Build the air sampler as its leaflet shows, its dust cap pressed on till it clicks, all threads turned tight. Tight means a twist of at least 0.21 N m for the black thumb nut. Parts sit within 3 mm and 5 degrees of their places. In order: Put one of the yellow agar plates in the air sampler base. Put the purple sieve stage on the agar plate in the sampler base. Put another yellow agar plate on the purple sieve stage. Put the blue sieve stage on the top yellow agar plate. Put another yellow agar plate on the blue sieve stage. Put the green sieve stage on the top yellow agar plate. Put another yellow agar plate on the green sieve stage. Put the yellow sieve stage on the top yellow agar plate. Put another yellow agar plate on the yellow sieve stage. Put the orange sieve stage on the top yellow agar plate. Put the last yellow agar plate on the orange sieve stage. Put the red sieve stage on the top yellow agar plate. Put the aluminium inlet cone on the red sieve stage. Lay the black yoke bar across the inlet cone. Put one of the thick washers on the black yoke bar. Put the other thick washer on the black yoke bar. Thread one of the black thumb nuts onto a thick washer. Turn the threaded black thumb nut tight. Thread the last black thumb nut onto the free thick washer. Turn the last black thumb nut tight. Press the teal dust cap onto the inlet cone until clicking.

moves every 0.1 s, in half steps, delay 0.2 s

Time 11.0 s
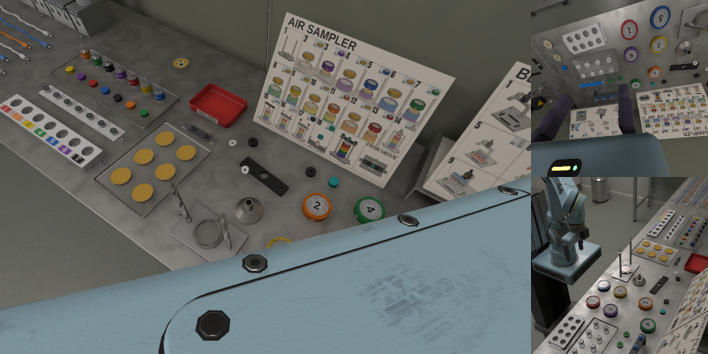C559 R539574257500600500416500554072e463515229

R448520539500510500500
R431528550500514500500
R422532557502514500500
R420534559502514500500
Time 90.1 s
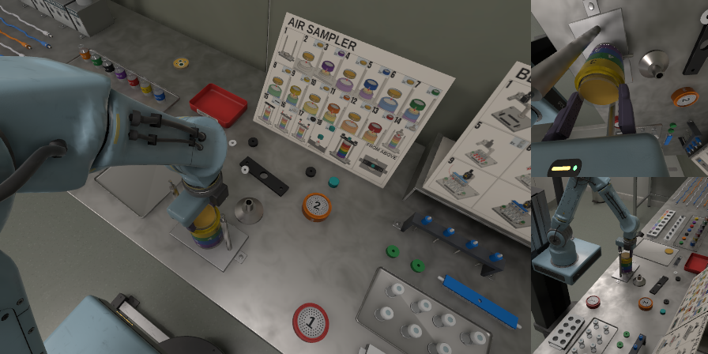C559 R476637313500600500554500584055e459524263

hold
R500502500500500500510
R500502500500500500508
hold
hold
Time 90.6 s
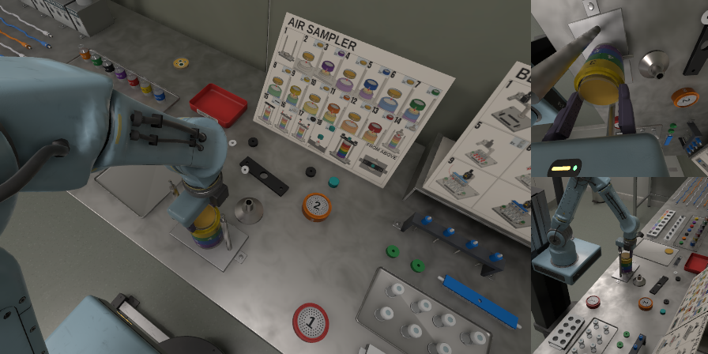C559 R476637313500600500554500584055e459524263

R500500500
R502496502
R503486504
R502472502
R504450501
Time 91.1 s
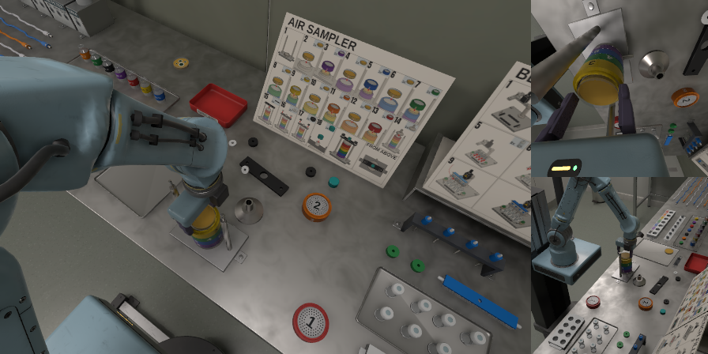C559 R477636314500600500554500584063e459524263

R511426504
R526414508
R547418515
R568436521500500500510
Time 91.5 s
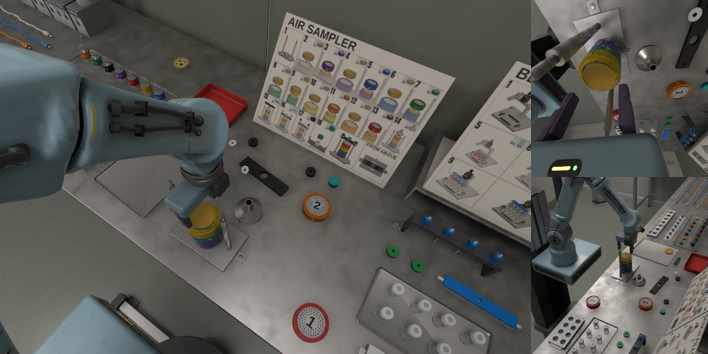C559 R478625314500600500554500584063e457520256

R583460527
R596484529
R598504531
R598518531
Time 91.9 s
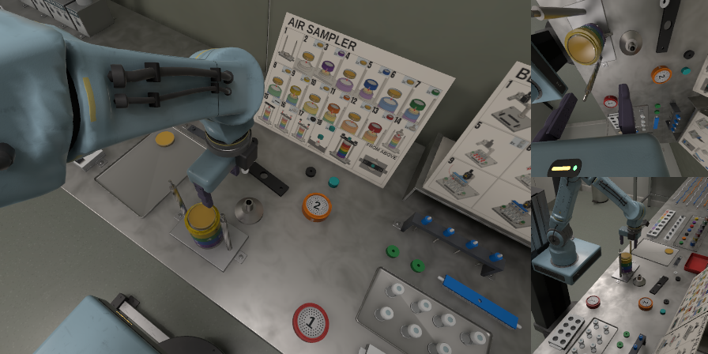C559 R492611318500600500553500584070e460520254

R596526529
R592534528
R590544528
R585554527
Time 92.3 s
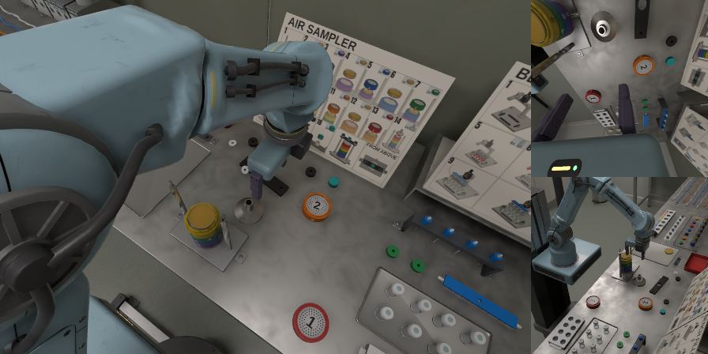C559 R513614325499600500554500584072e471527264

R577562524
R566572522e558558535
R556584519e554560534
R543592513e544556531
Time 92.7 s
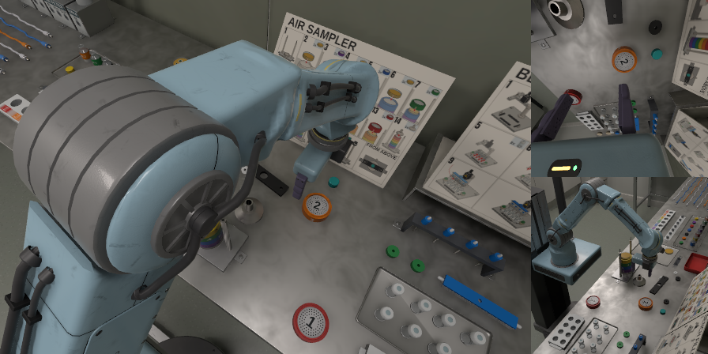C559 R532625330499600500554501584072e484539274

R526594508e535552529
R513584506e526544524
R503560504e515528516
R500532500500500498500e508516509
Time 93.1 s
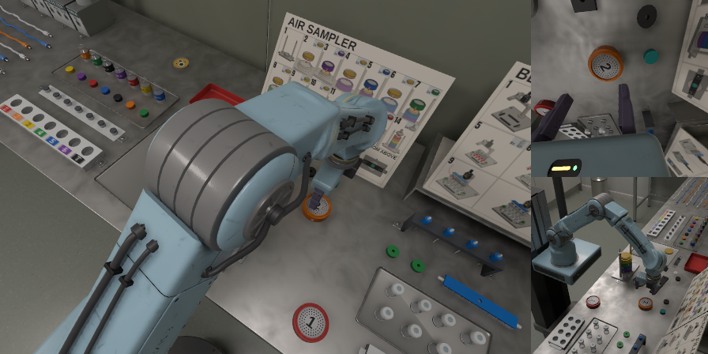C559 R542645333499600500554500584072e495552281

R500512500
hold
hold
hold
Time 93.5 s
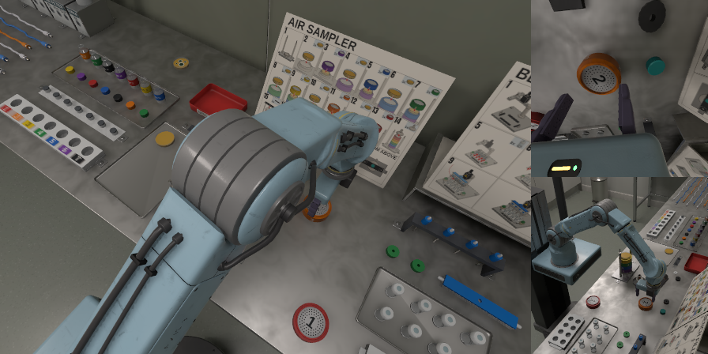C559 R542653334500600500554500584072e497556283

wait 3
R500516498
R498530498
R498534500
R500528502500500500486
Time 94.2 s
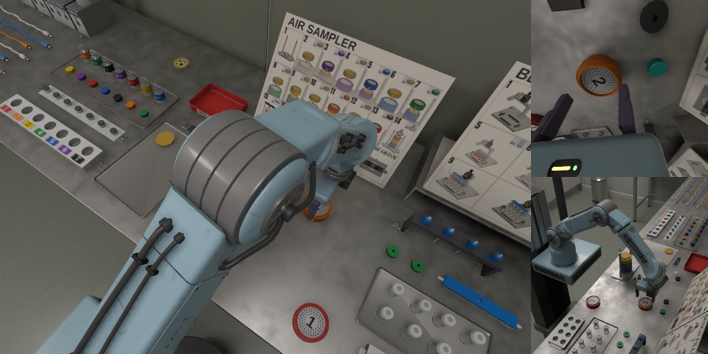C559 R542656334500600500554500584072e497557284

R500518500
R500506498
hold
R500500498
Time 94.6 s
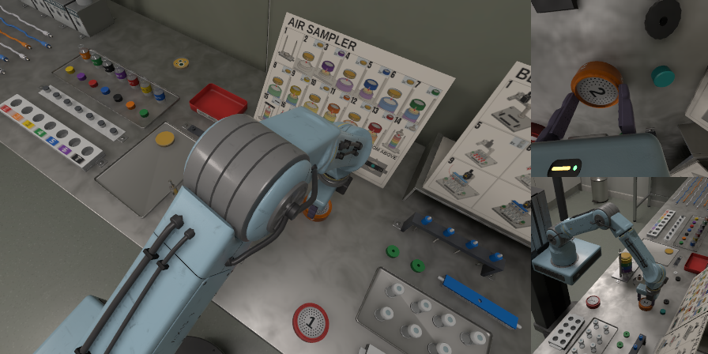C559 R542661334500600499554500584062e498560285

R500500500502500500495
R500500500
R500500500500500500500
hold
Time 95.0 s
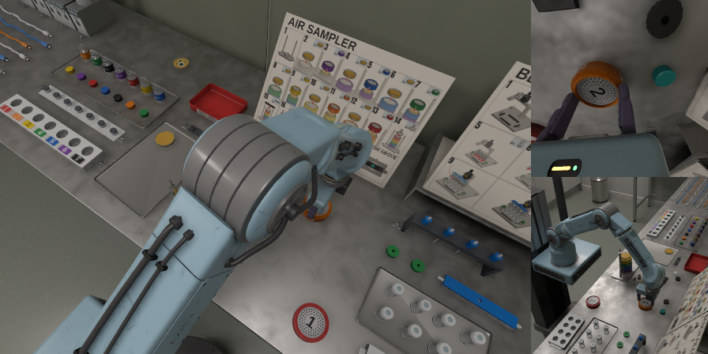C559 R542660333500600500554500584062e499559285

hold
R500482500
R498462500
R487434496
R474416492
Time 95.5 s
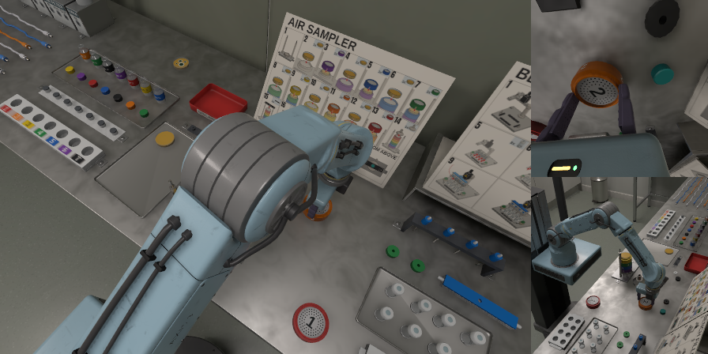C559 R542659333500600500554500584062e498559285

R457410487
R445412485
R436418482
R430424479
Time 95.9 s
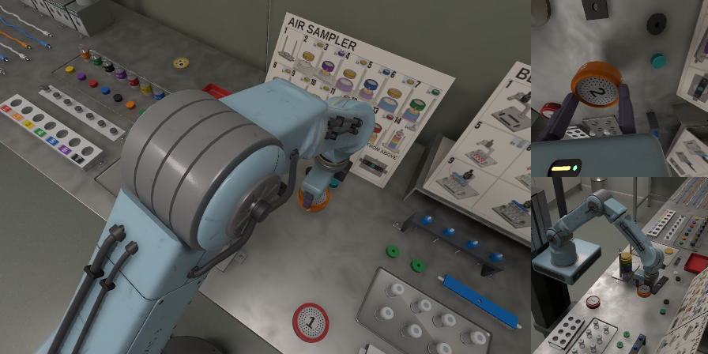C559 R535640331500600500554500584062e491547279

R427430477
R425432476
R421434476
R419436475
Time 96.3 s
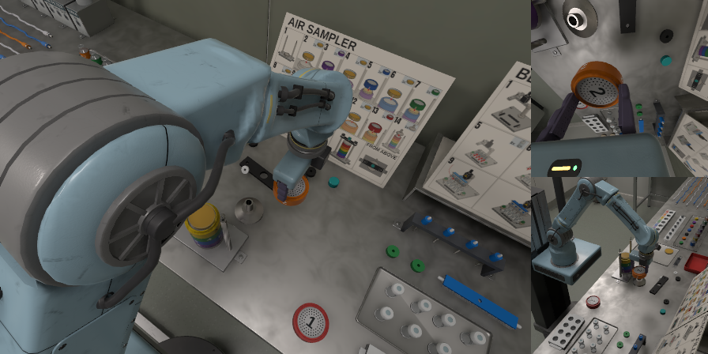C559 R519623327500600500554500584062e478534271

R417440475
R413444474
R411454474
R406468473
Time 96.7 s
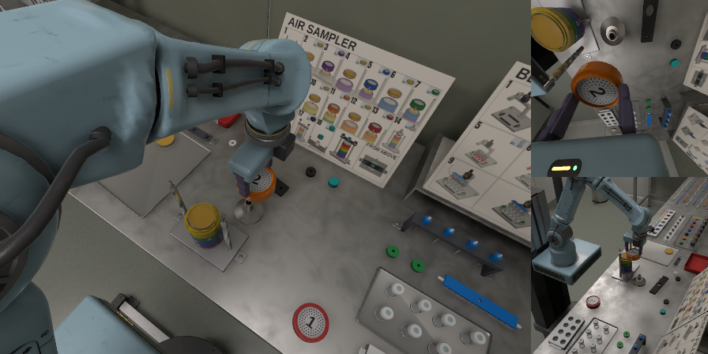C559 R502610321501600500554500584062e465523259

R411504474
R421540476
R449570486
R477584494
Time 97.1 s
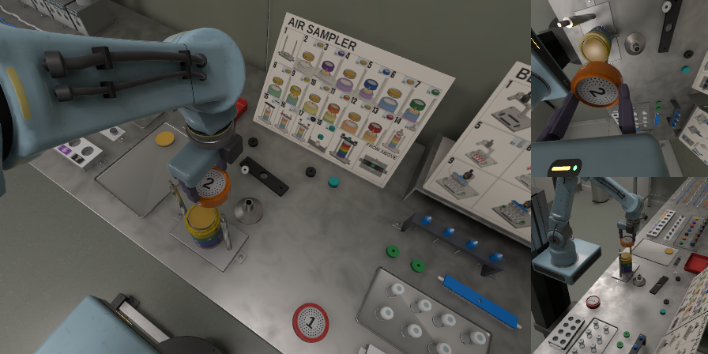C559 R482607316501600500554500584062e455518249

R493572497
R498548498
R498522498
hold
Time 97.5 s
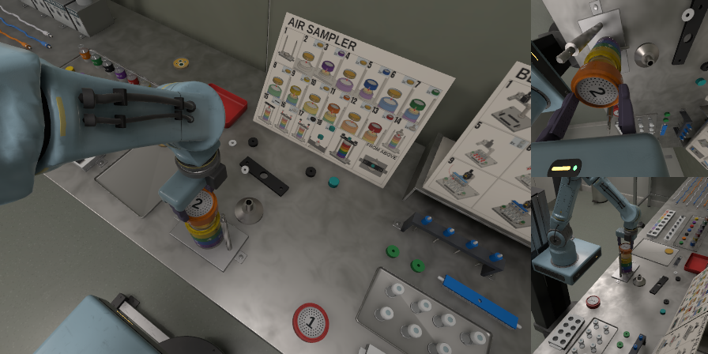C559 R477622314500600500554500584062e455519254

hold
hold
hold
hold
hold
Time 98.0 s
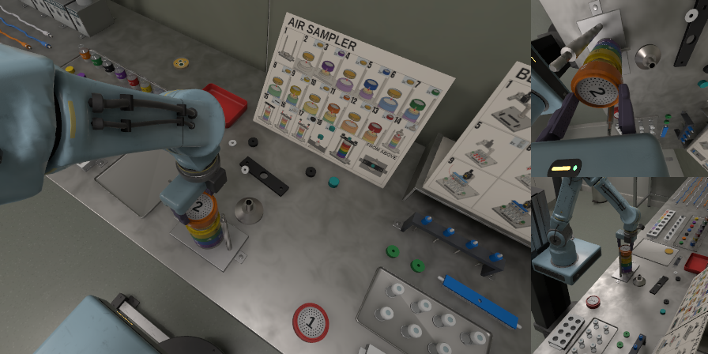C559 R477624314500600500554500584062e456520255

R502512500
R502524500
R500530500
R500528500
R500522500
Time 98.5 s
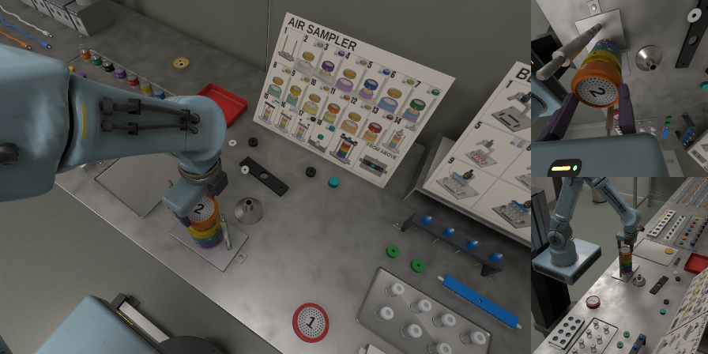C559 R477628314500600500554500584062e456521257

R500514502
R500508502
hold
R500502500
